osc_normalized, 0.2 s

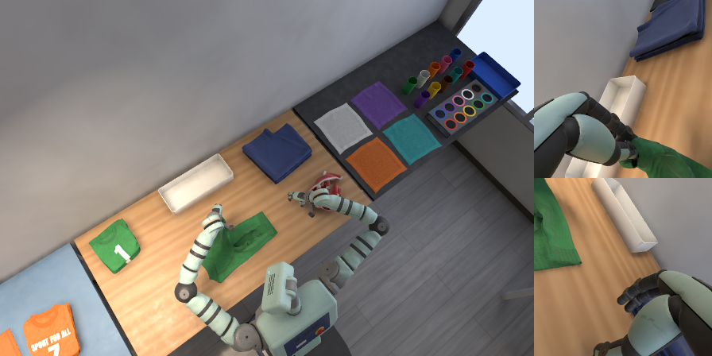R 528 -316 911, 0 0 -100, 90 44 0, 50, tips 13 8 104, 18 71 105, 4 71 105. L 650 47 988, 0 0 -100, -85 52 0, 0, tips 11 -32 105, 18 -41 105, 3 -41 105. Base. Camera 141 229 2662, 30 -26 -92, -55 -83 5

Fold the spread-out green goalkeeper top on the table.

[0.000, 0.000, 0.000, 0.000, 0.000, 0.000, -0.25, 0.000, 0.000, 0.000, 0.000, 0.000, 0.000, 0.000, 0.000, 0.000, -0.002, -0.031, -0.028, 0.001, 0.001, -0.042, 0.99, 0.000, 0.000, 0.000, 0.000, 0.000, 0.000, 0.000, 0.000, 0.000, 0.000, 0.000, 0.000]
